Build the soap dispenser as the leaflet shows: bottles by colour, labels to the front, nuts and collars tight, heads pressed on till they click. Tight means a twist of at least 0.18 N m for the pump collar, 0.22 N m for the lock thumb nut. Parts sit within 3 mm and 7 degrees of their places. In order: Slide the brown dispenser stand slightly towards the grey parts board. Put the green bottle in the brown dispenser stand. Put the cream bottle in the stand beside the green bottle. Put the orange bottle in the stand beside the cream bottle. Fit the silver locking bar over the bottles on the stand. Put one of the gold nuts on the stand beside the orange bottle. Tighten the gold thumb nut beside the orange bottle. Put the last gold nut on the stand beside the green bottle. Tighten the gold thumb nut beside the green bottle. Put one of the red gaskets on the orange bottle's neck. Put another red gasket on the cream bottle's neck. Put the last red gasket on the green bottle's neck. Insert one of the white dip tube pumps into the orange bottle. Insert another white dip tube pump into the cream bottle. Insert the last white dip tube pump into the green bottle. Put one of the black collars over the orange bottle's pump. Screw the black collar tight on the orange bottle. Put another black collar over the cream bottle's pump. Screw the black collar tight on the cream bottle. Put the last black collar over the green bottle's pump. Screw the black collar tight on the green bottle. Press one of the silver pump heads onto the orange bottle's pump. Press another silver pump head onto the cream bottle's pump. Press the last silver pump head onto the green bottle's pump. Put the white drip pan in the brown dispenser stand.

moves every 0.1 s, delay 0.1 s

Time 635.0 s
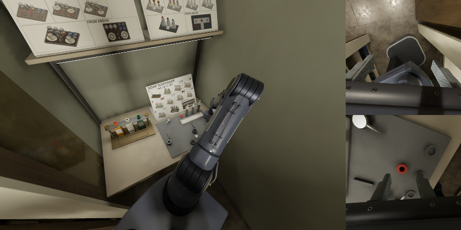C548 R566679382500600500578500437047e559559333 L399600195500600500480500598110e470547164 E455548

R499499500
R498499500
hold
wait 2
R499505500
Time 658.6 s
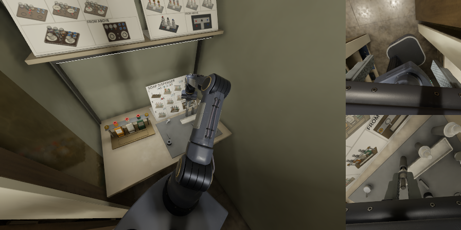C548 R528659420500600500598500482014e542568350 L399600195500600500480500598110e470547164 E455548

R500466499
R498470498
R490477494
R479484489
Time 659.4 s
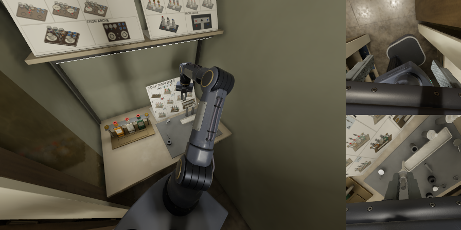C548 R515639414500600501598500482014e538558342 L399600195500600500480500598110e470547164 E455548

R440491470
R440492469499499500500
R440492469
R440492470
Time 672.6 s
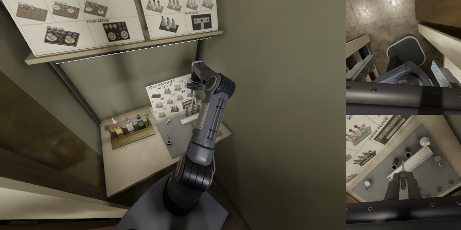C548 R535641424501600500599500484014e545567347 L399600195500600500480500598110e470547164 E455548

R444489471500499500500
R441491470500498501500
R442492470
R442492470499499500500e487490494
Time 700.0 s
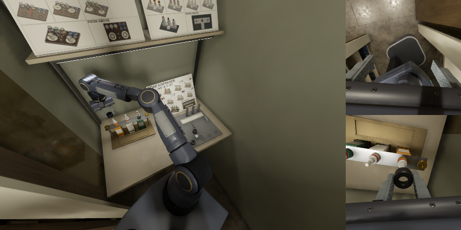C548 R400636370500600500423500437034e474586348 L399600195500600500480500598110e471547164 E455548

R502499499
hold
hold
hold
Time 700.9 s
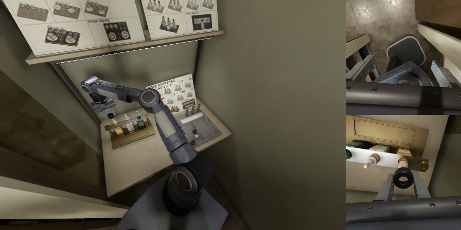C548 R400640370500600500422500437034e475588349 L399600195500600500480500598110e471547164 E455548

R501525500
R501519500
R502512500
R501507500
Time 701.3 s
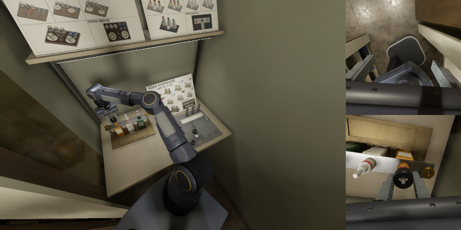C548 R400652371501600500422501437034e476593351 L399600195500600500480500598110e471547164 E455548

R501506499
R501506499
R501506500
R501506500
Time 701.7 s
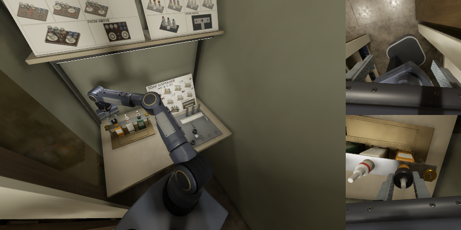C548 R400655371501600500422501437034e476594352 L399600195500600500480500598110e471547164 E455548

R501505500
hold
hold
hold
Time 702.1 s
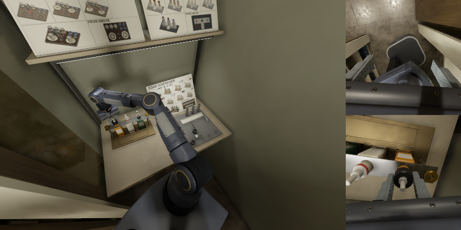C548 R400656371500600500422500437034e476594352 L399600195500600500480500598110e471547164 E455548

R501501500500517500500
R501500500500536500500e501500500
R501500500500551500500
R502500499500558500500
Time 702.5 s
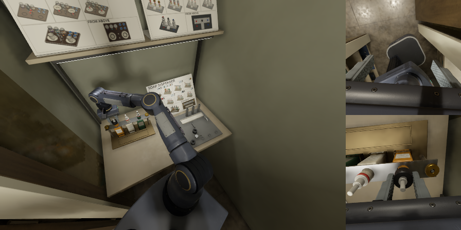C548 R400656371500600500406500465034e476594352 L399600195500600500480500598110e471547164 E455548

R502500499500562500500e500496499
R502500499500563499500
R502500499500563499500
R502500499500563499500e499496498
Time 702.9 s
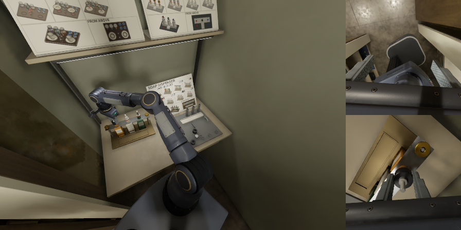C548 R400656371500600500413500549034e476592351 L399600195500600500480500598110e471547164 E455548

R502500500500564499500
R502500500500564499500
R502500499500564499500
R502500499500564499500e498498498
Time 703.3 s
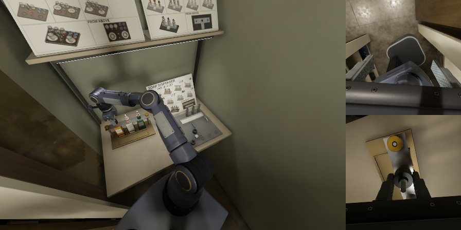C548 R400656371500600500496500600034e475589350 L399600195500600500480500598110e471547164 E455548

R501500499500563500500
R501500500500564500500
R501500500500563500500
R501500500500563500500
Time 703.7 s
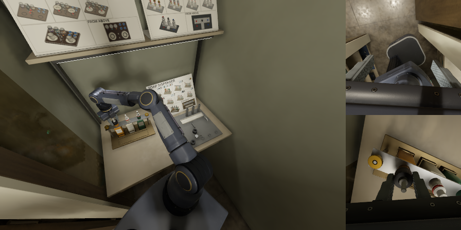C548 R400656371500600500567500574034e475588349 L399600195500600500480500598110e471547164 E455548

R501500500500563500500e498496497
R502500500500563499500
R502500500500563499500
R502501500500563500500
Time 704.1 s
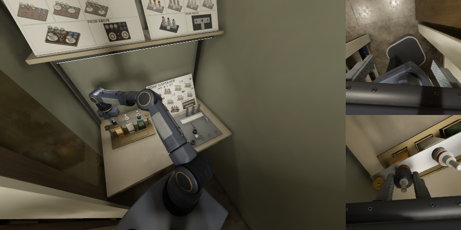C548 R400656371500600500599500484034e474585347 L399600195500600500480500598110e471547164 E455548

R502501500500564499500e497497496
R502501500500564499500
R502501500500563499500
R502501500500562499500
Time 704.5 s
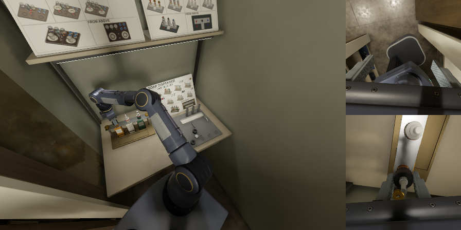C548 R400656371500600500559500419034e473583345 L399600195500600500480500598110e471547164 E455548

R502501500500556499500e496498496
R502501500500546499514
R502500500500528500509
R502500500500511500500
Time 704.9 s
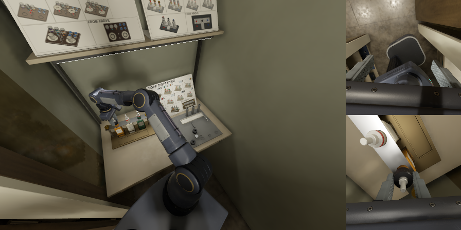C548 R400657371500600500489500401034e471581343 L399600195500600500480500598110e471547164 E455548

hold
R501500499
hold
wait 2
R501499500500483500500
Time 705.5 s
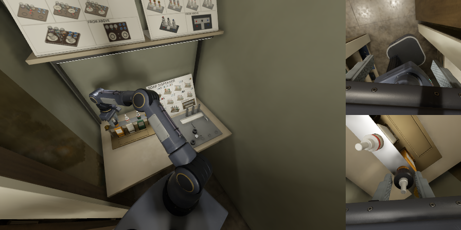C548 R400657371500600500485500401043e471581343 L399600195500600500480500598110e471547164 E455548

R501499500500466500500
R501499500500451500500
R501499499500445500500e503507506
R501499499500441500500
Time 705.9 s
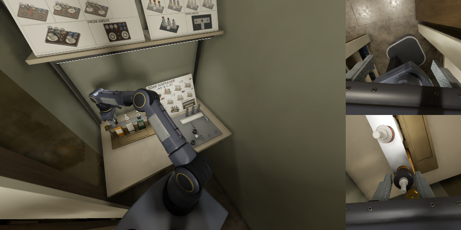C548 R400657371500600500525500403043e472582344 L399600195500600500480500598110e471547164 E455548

R501500500499440500500
R501499500499440500500
R501499500500439501500e504507506
R502499499500439501500
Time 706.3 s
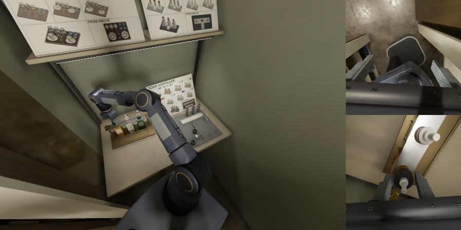C548 R400657371500600500593500464043e473585346 L399600195500600500480500598110e471547164 E455548

R502500500500440500500
R501499500500440500500
R500500499500440500500
R501499499500440500500e502508505
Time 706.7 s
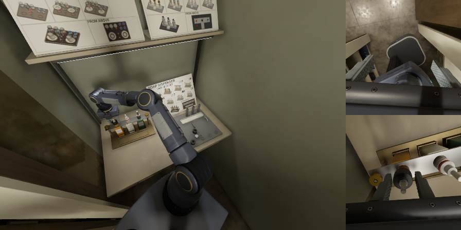C548 R400656371500600500593500536043e474586348 L399600195500600500480500598110e471547164 E455548

R501499499500441500500
R501499500500440500500
R501500500500440500500
R501499500499441501500
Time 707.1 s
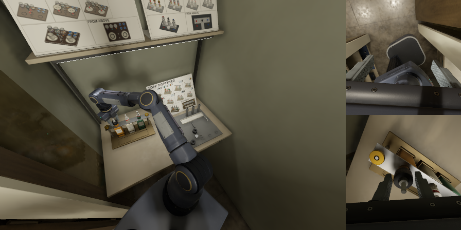C548 R400657371500600500523500597043e475589349 L399600195500600500480500598110e471547164 E455548

R501499500499441501500e502507504
R501499500500439500500
R501500499501439500500
R501499499500440501500e501506503
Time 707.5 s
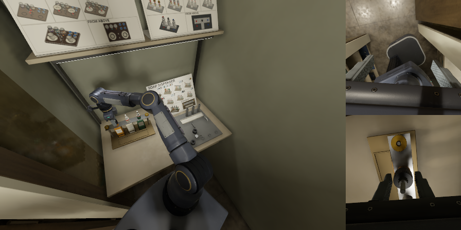C548 R400657371500600500443500582043e475591350 L399600195500600500480500598110e471547164 E455548

R501499499500439501500
R501500500500441500500
R501499500500442500500
R501499499500447500500e500506502
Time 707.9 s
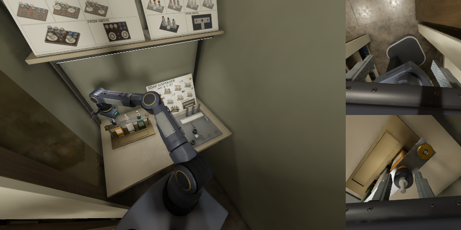C548 R400657371500600500402500522043e476593351 L399600195500600500480500598110e471547164 E455548

R501499499500456501460
R501500499500473501460
R501499501500490500460
R501499500500498500460
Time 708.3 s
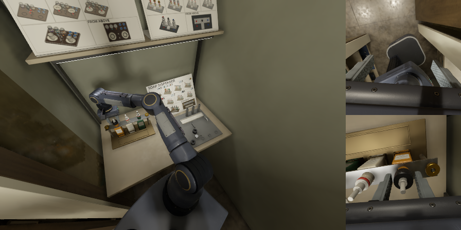C548 R400657370500600500407500462041e476594352 L399600195500600500480500598110e471547164 E455548

R501499500
hold
hold
hold
R501499500501517500500
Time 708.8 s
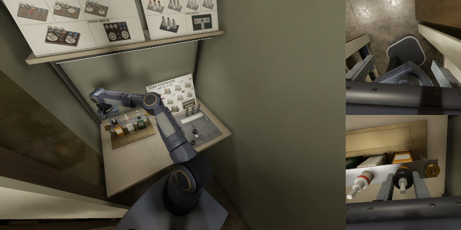C548 R400657371500600499408500460034e476595352 L399600195500600500480500598110e471547164 E455548

R501499500501536500500
R501499500500551500500e499498499
R501499500500558499500
R502499500500561499500
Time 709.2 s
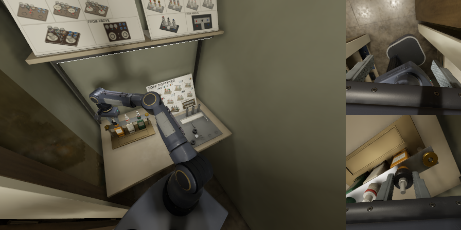C548 R400657371500600500402500522034e476593351 L399600195500600500480500598110e471547164 E455548

R502499500500562499500
R502499500500562499500e498497498
R502499499500562499500
R502499499500563499500
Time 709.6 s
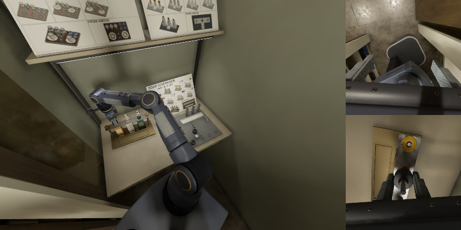C548 R400657371499600500453500588034e476591351 L399600195500600500480500598110e471547164 E455548

R502499499500563499500
R502499499499563499500e497497497
R502499499499562499500
R502499499499562499500
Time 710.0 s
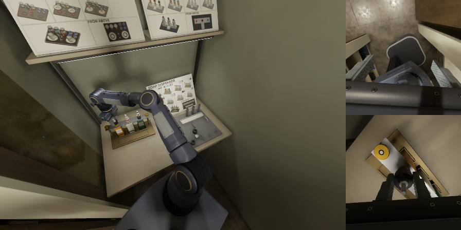C548 R400657371499600500529500596034e475589350 L399600195500600500480500598110e471547164 E455548

R502499499500562500500e498495497
R502499499500562500500
R502499499500563500500
R501499499500561500500e497497497
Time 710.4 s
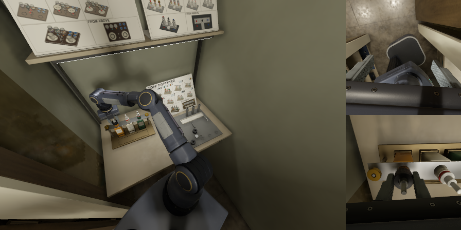C548 R400657371500600500596500529034e474586348 L399600195500600500480500598110e471547164 E455548

R501499499500563500500
R501499499500562500500
R501500499500561500500
R501500499500563500500
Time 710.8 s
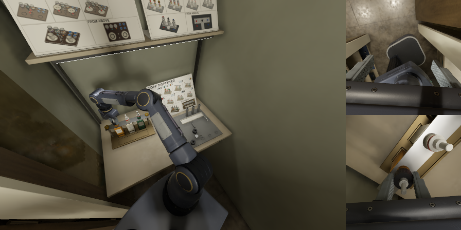C548 R400657371500600500589500455034e473585346 L399600195500600500480500598110e471547164 E455548

R501500499500561500500e497497496
R501500499500555500500
R501499500500545500514
R501499500500528500509
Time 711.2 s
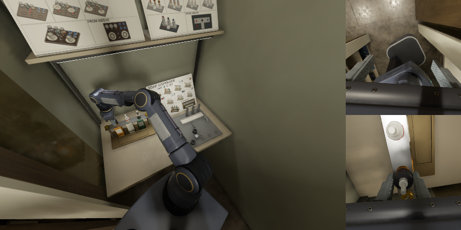C548 R400657371500600500529500404034e472583345 L399600195500600500480500598110e471547164 E455548

hold
R501499500500502500500
hold
hold
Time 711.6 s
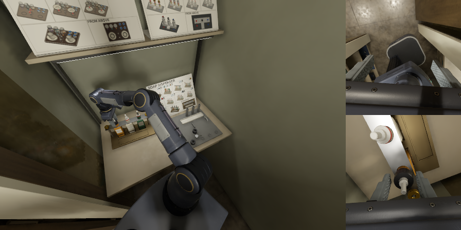C548 R400657371500600500513500401043e472582344 L399600195500600500480500598110e471547164 E455548

hold
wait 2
R501500499500483500500
R501500499500465500500
R502499499500450500500
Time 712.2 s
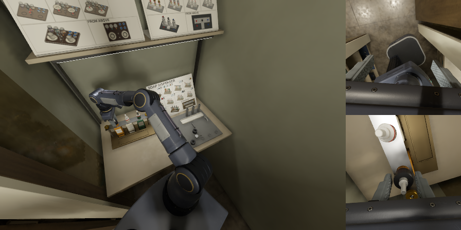C548 R400657371500600500528500404043e472582344 L399600195500600500480500598110e471547164 E455548

R502499500500444500500e504507507
R501499500500439500500
R501500500500438500500
R501499500500438500500
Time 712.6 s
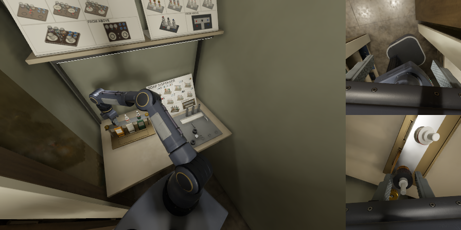C548 R400657371500600500589500454043e473584346 L399600195500600500480500598110e471547164 E455548

R501499499499439500500
R501499499499438500500e503510506
R501499500500438501500
R501500500500438501500
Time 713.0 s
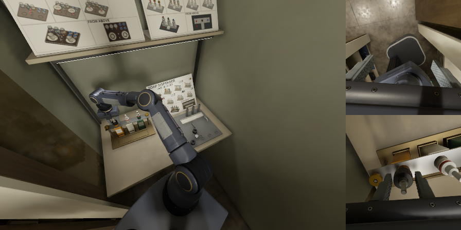C548 R400657371500600500592500538043e474587348 L399600195500600500480500598110e471547164 E455548

R501499499500439500500
R501499499500438500500
R501499500500438500500e501508504
R501500500500438500500
